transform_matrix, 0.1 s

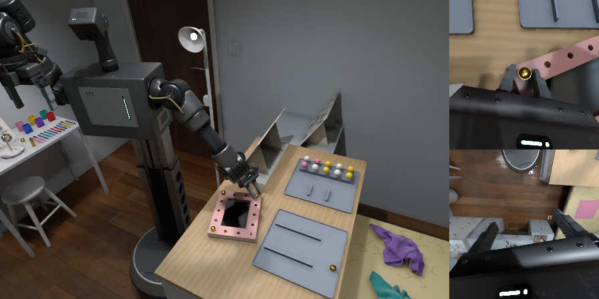R 383 -51 742, 0 0 -100, 0 100 0, 110. L -34 563 47, 34 54 -77, 85 -53 0, 33. Base. Camera 1014 683 1100, -78 -20 -59, -21 98 -6
right matrix: -1.000 0.000 0.000 0.383 0.000 1.000 0.000 -0.051 0.000 0.000 -1.000 0.742; gripper: 0.110
left matrix: 0.408 0.846 0.344 -0.034 0.651 -0.533 0.540 0.563 0.640 0.003 -0.768 0.047; gripper: 0.033
base: 0.000 0.000 0.000

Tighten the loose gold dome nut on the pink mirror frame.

right matrix: -1.000 0.000 0.000 0.384 0.000 1.000 0.000 -0.051 0.000 0.000 -1.000 0.742
left matrix: 0.206 0.963 0.176 -0.032 0.740 -0.271 0.615 0.563 0.640 0.003 -0.768 0.046
